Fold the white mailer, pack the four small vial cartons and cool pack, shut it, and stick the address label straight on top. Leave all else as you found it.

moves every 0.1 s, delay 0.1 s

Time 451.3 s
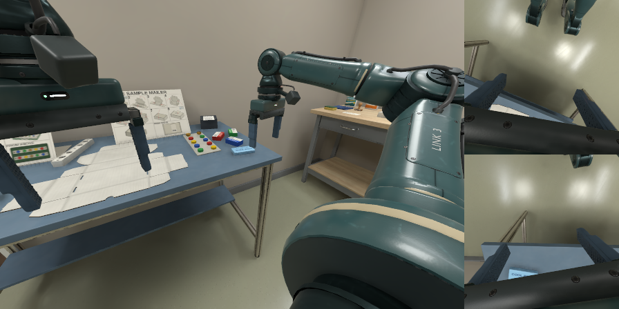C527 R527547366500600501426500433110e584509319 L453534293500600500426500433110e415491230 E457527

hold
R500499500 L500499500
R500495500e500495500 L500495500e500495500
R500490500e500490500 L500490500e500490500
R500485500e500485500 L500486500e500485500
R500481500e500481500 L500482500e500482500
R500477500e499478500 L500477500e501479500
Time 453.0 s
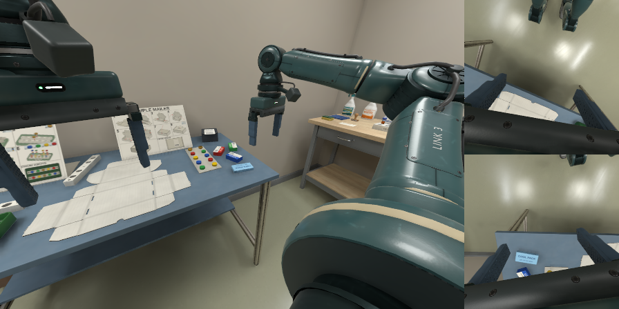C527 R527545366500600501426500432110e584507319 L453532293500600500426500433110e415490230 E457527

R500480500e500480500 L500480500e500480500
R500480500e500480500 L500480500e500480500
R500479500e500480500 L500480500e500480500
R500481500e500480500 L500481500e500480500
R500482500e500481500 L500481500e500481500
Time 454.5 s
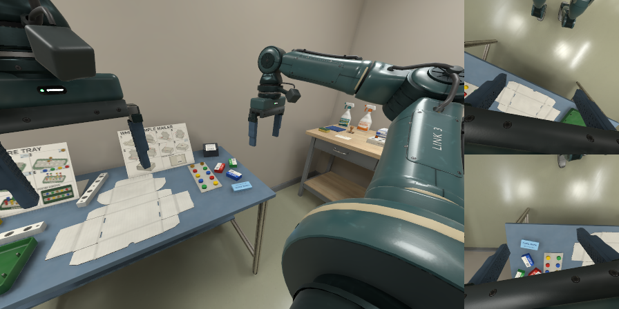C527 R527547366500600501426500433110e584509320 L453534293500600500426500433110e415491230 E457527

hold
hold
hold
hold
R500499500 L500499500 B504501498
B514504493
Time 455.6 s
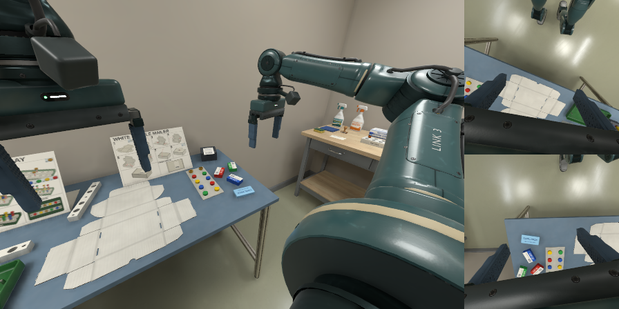C527 R527547366499600501426500432110e584510320 L453534293500600500426500433110e415491230 E457527

B561518468
B562518468
B561517468
B558517470
B551515473
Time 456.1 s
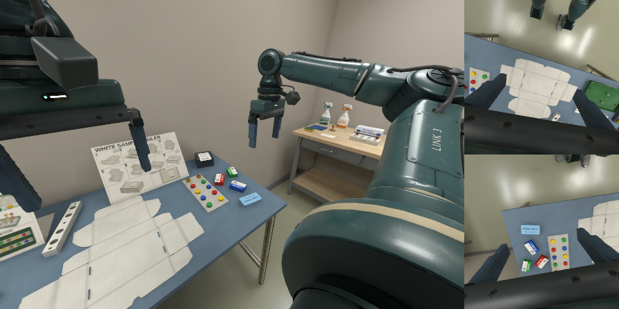C527 R527547365500600501426500432110e585509319 L453534293500600500426500433110e415491230 E457527

B544513477
B535510482
B524508487
B513504493
hold
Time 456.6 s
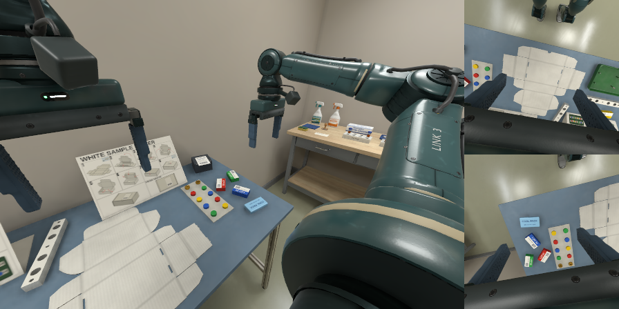C527 R527547365500600501426500433110e585509319 L453534293500600500426500433110e415491230 E457527

hold
hold
hold
hold
hold
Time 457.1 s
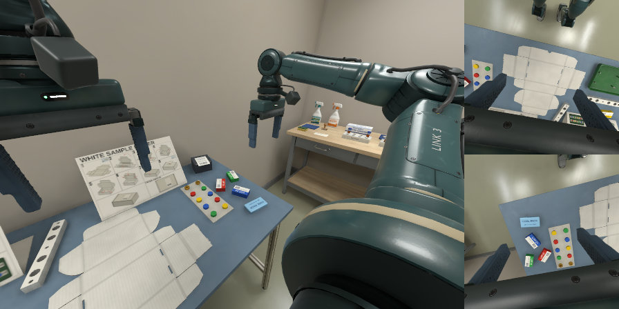C527 R527547366500600501426500433110e585509319 L453534293500600500426500433110e415491230 E457527

hold
E502501
E518506
E547515
E581525
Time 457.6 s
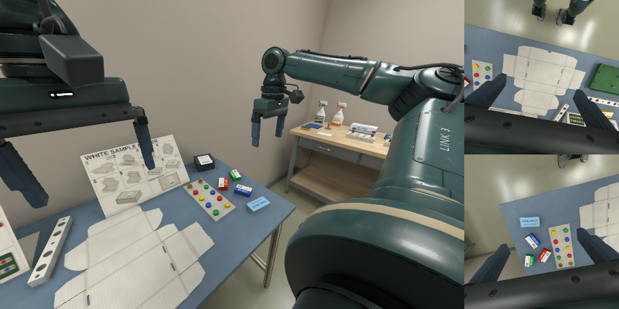C528 R536547363500600501422500438110e591509314 L458533296500600500422500438110e415491236 E461528

E608533
E620537
E614535
E590528
E556518
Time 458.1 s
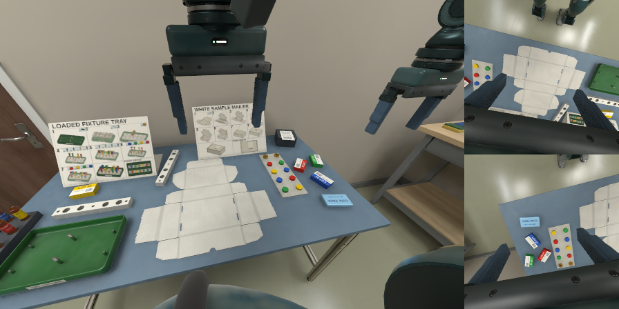C539 R606543322500600501400500491110e624505251 L503529309500600500400500491110e434487282 E495538

hold
hold
hold
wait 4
R500501500
R500503501501501501500
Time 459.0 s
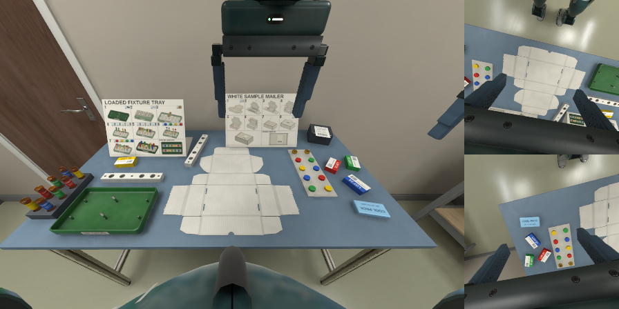C540 R614542312500600501400500500110e625504239 L511529308500600500400500500110e440486289 E500540

R501505503502502502500
R501508505502504503500
R501511506503505504500
R501513508504506506500
R501516509505507507500
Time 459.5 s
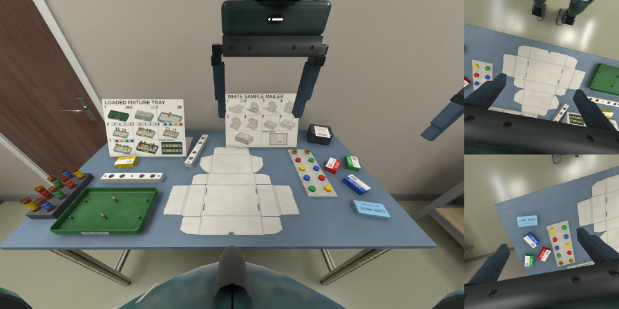C540 R615546314495600505400495506110e628509239 L511529308500600500400500500110e440486289 E500540

R500519511506509508500e507516496
R499521513506510509500e507518496
R497523514506511511500e508522497
R496526516507512512500e509527497
R494526518507513513500e508528497
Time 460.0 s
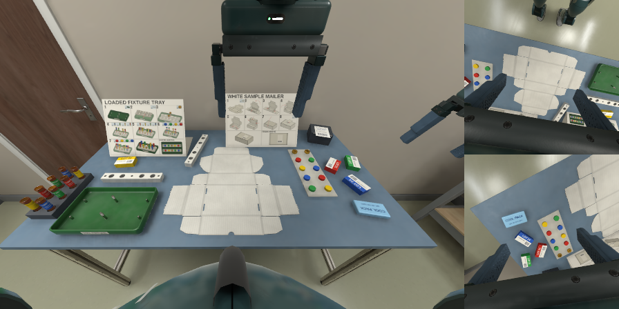C540 R614557321479596518406476523110e632520237 L511528308500600500400500500110e440486289 E500540

R491528519507514515500e507531498
R488528521507515517500e506534498
R484529523507516518500e505538499
R481529524506516520500
R477528525505516522500
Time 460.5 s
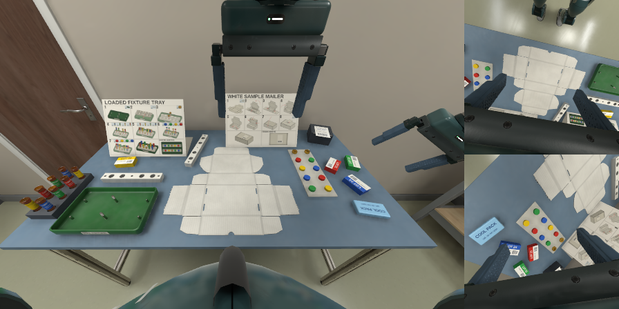C540 R608573332460583539428445542110e635539237 L511529308500600500400500500110e440486289 E500540

R473527526505517523500
R468524528504517525500
R463523528503517527500
R459518529503516529500e489545509
R454515528503516530500e486544510
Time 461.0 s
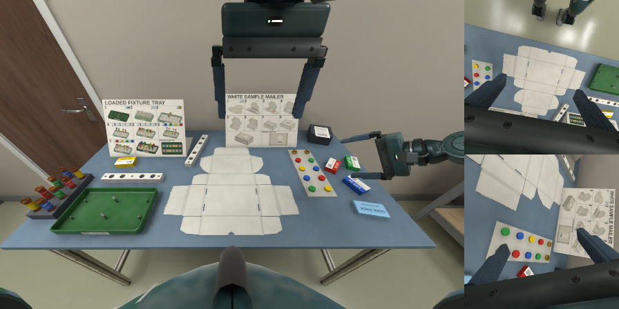C540 R591586347442555560476418552110e631563240 L511529308500600500400500500110e440486289 E500540

R450508529504515530500e481544513
R446500530507513528500e477543517
R447489530513510521500e477535520
R451477528521508510500e479525524
R459463526532508494500e483514526
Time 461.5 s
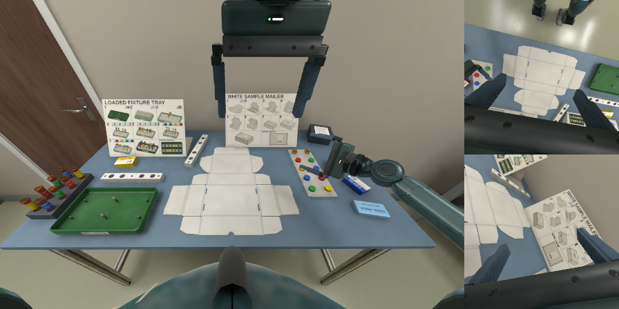C540 R564586363440514578528412538110e620583251 L511529308500600500400500500110e440486289 E500540

R471451522543509477500e488503526
R482444516551512464500e493496524
R492445509553514457500e498491519
R495449501552516455500e500490515
R496455495550517455500
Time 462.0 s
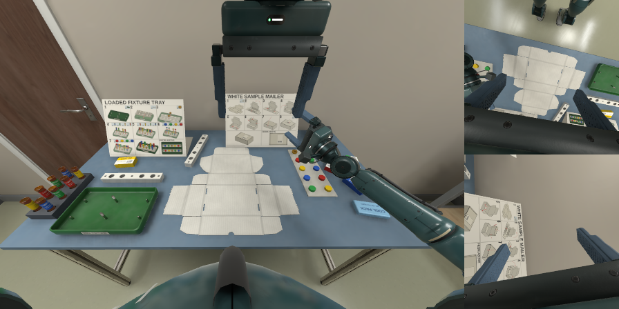C540 R552559372451472583473415455110e616581263 L511529308500600500400500500110e440486289 E500540

R495461490548518456500
R491466486548519457500
R488472483548518459500
R485478481549518460500
R482485478549517461500
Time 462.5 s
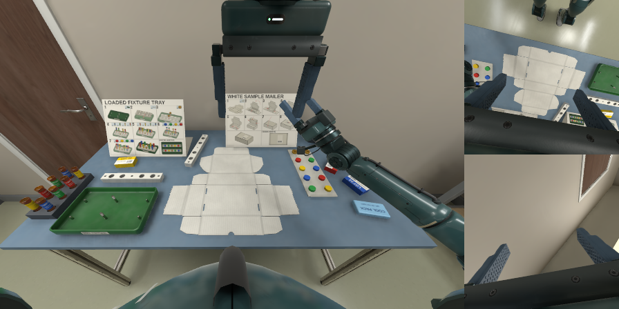C540 R547540365442446561420521443110e616577267 L511529308500600500400500500110e440486289 E500540

R479492476549516462500
R478499476550514464500
R478506476550512465500e501490507
R479514477549510467500e502490506
R481521478549507468500
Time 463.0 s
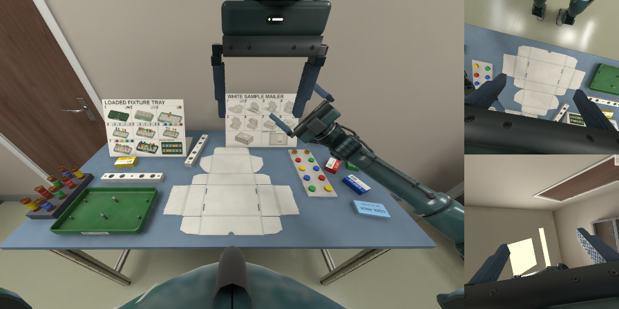C540 R535539352417452530457588521110e617573270 L511529308500600500400500500110e440486289 E500540

R484527481548505469500
R488531484548502470500
R492535487545499471500
R496538491544497471500
R501540494541495472500
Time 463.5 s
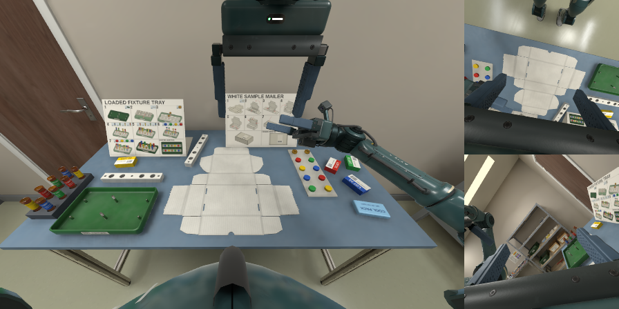C540 R528555343401490508502545589110e617570273 L511528308500600500400500500110e440486289 E500540

R505541495539492474500
R508540496537489474500
R510540497535487474500
R512537498532485475500
R514534498529483476500
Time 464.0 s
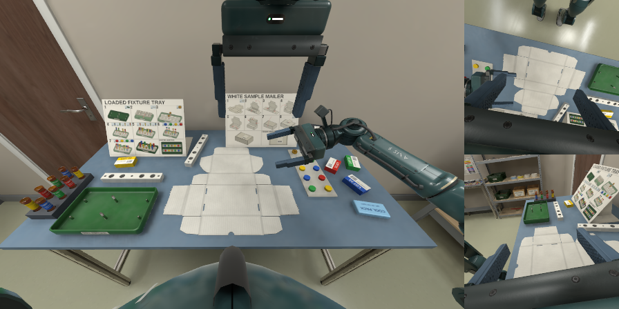C540 R532577341407538499489476597110e617566276 L511528308500600500400500500110e440486289 E500540

R515531498527481476500
R515528497524479477500
R515524497521478478500
R515521497519478479500
R514518498518478480500
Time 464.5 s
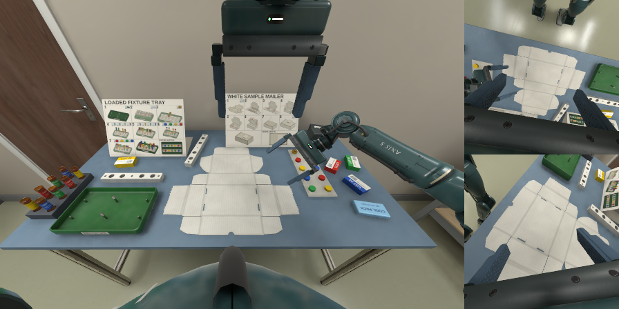C540 R540593340434575495441452565110e615562280 L511528308500600500400500500110e440486289 E500540

R514514498515479481500
R513510498512480483500
R512508499511481484500e497490507
R511506500509483486500e498489506
R510504500507485487500
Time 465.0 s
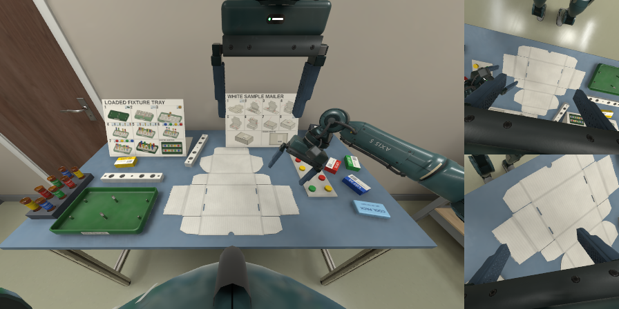C540 R547599339464593497409466525110e613558283 L511529308500600500400500500110e440486289 E500540

R509503500506487489500
R507502501505489491500
R505501500503492493500
R504500500502495496500
R502500500501497498500
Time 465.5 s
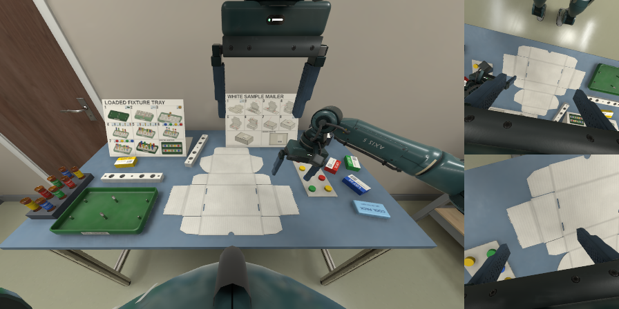C540 R551600339481598500402481502110e612556285 L511529308500600500400500500110e440486289 E500540

R501500500
hold
hold
R482512511502501504460 L490516510500500500460
R464523522504502507460 L480533519500500500460
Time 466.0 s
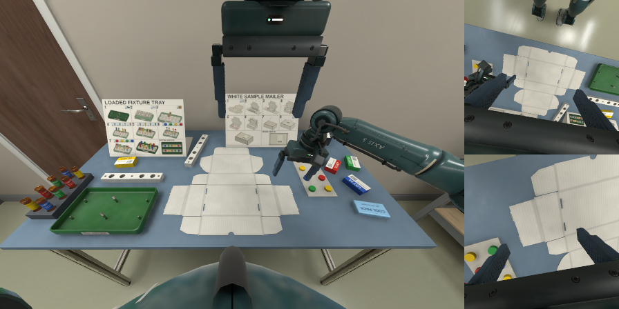C540 R549602341480598501402480501110e611557287 L509531310500600500400500500107e438487290 E500540

R456528528504502508460 L475540524500500500460
R457526527505501509460 L476538524500500500460
R457527526505501510460 L477538522500500500460e480517509
R457527526505502510460 L477538522500500500460e481517507
R457526527505502509460 L476538523500500500460e482518508
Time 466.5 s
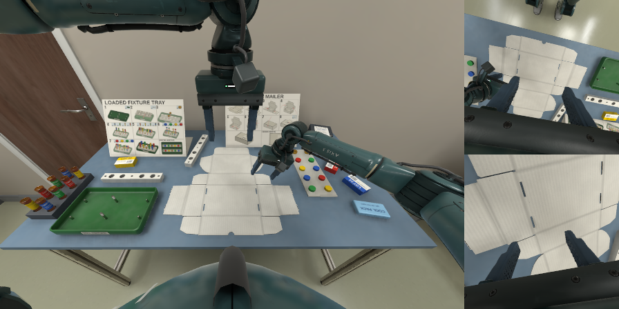C540 R526617356464593509407464501065e595567295 L496552323500600500400500500062e427497296 E500540

R457525527505502509460 L477538523500500500460e483520508
R457526527506502510460 L477539523500500500460e484520507
R461524525505502509460 L477538522500500500460
R475515516503501506462 L476538523501500500465
R490505506502501502500 L476539523
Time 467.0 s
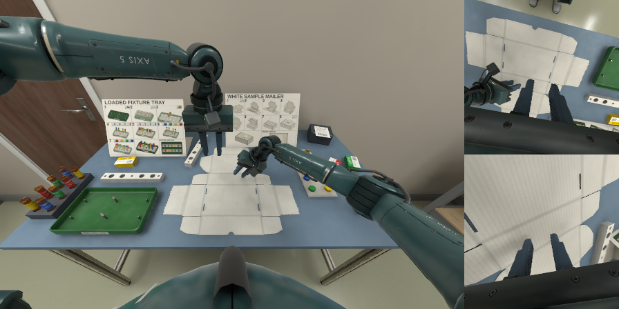C540 R506629368451586516413451501020e578575299 L484574335500600500400500500017e419508300 E500540

L478538522
L478538523500500500500
L477538523e494520505
L476538523e495519504
L477538523
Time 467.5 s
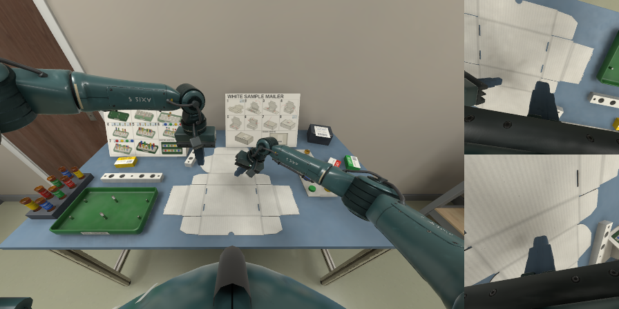C540 R506629368451586518413450501000e578575299 L471595347500600500400500501000e414520303 E500540

L477539523
L477538523
L477538522
L477538523
L478538523
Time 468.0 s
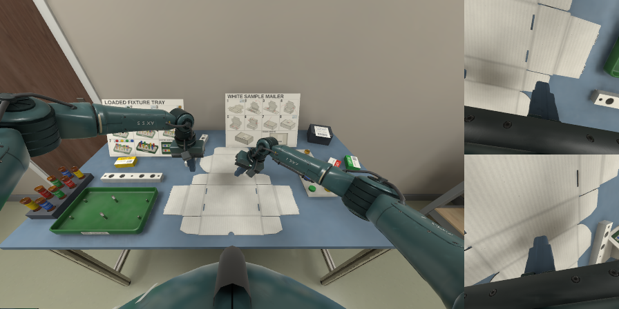C540 R506629368451586518413450501000e578575299 L458616360500600500400500501000e414535306 E500540

L478538523
L478536521
L487522513
L496507504
hold
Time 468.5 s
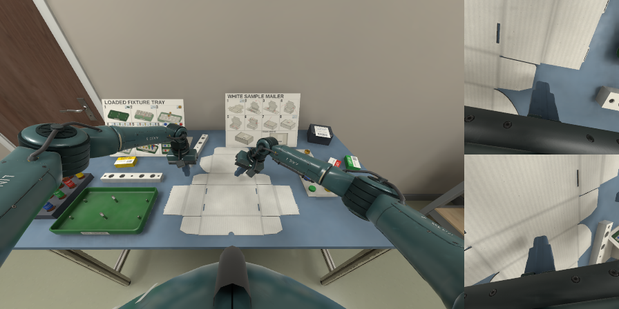C540 R506629368451586518413450501000e578575299 L449630368500600500400500501000e418546307 E500540

hold
hold
hold
R502512503 L499511501
R503524505 L498522502
R502523503 L499522502
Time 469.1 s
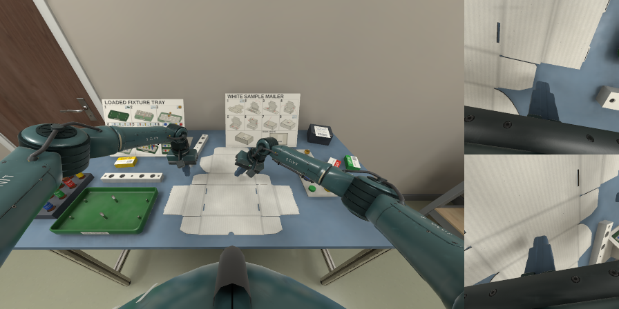C540 R506633369451586518413451501000e576577299 L449633368500600500400500501000e420549307 E500540

R501514501 L500514501
R500512500 L500511500
R500511500 L500510500
R500510500500500500500 L500507500
L500503501
